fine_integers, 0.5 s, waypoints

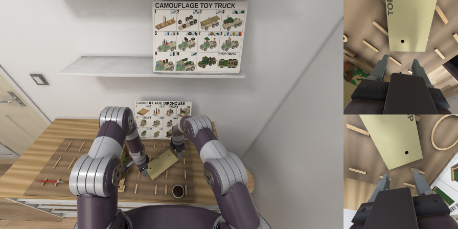R 508 -26 65, 0 0 -100, 87 50 1, 64. L 384 182 67, 0 1 -100, -87 -50 -1, 64. Base. Camera 25 2 868, 73 1 -69, 2 -100 0
50771,-2619,6542,15733,27159,74,6379,38386,18201,6693,-27155,15650,-18,6447,0,0,0

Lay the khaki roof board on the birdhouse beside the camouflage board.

42705,-1655,7228,24510,19654,-4,6379,46536,17237,7345,-19719,24452,32,6447,0,-8,1
